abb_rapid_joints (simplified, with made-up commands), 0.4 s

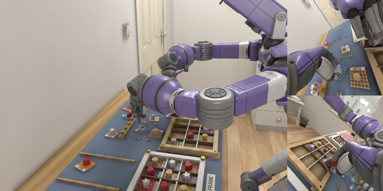R joints 116 19 -87 88 119 -56 -47, 458 117 90, -7 16 -98, -26 95 17, 15, tips 15 30 124, 24 59 126, 6 61 125, -10 43 56. L joints 111 50 -81 85 104 -59 -36, 584 178 52, 0 0 -100, -44 90 0, 27, tips 15 -26 124, 24 -68 126, 6 -67 125, -10 -40 66. Torso joints 369. Base. Camera 289 1052 531, 29 -89 -37, -96 -29 -5
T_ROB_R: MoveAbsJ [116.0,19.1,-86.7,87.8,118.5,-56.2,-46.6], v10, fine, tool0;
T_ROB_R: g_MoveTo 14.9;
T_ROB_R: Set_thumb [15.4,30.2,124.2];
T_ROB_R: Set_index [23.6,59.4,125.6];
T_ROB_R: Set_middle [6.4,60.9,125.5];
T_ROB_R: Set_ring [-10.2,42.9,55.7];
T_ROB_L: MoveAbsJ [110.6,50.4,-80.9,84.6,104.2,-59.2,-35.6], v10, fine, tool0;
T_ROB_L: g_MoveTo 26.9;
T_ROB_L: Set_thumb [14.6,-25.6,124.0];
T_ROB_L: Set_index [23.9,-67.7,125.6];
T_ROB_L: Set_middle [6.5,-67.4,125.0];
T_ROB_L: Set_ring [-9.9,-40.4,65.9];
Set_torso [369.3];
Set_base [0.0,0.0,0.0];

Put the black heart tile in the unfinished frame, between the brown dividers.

T_ROB_R: MoveAbsJ [111.9,10.1,-85.1,77.9,121.9,-64.4,-61.1], v150, fine, tool0;
T_ROB_R: g_MoveTo 0.2;
T_ROB_R: Set_thumb [16.3,43.4,120.3];
T_ROB_R: Set_index [22.8,53.2,123.5];
T_ROB_R: Set_middle [6.0,54.4,122.9];
T_ROB_R: Set_ring [-10.1,42.7,55.8];
T_ROB_L: MoveAbsJ [110.4,50.4,-80.9,84.6,104.2,-59.1,-35.7], v10, fine, tool0;
T_ROB_L: g_MoveTo 27.3;
T_ROB_L: Set_thumb [14.7,-25.0,124.0];
T_ROB_L: Set_middle [6.4,-67.5,125.0];
T_ROB_L: Set_ring [-9.9,-40.4,66.0];
Set_torso [370.1];
Set_base [0.0,0.2,0.0];
